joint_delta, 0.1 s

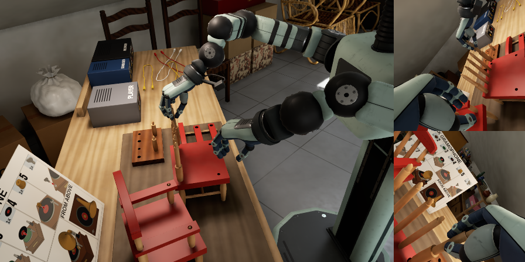R joints 106 25 95 86 69 24 -44, 625 -67 239, 21 4 -98, 96 18 22, 6, tips 13 28 104, 20 43 105, 5 48 105, -9 35 50. L joints 137 58 63 108 44 -18 -71, 520 188 285, 15 -15 -98, -70 68 -21, 20, tips 13 -23 105, 18 -56 106, 4 -56 105, -10 -56 102. Torso joints 709. Base. Camera 663 666 714, -11 -80 -59, -98 18 -6

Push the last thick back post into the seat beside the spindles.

R497504500504495498499494t500505499i500499500m500497499r500500500 L500501500501500501500501t500500500i500500500m500499500r500500500 B500500500
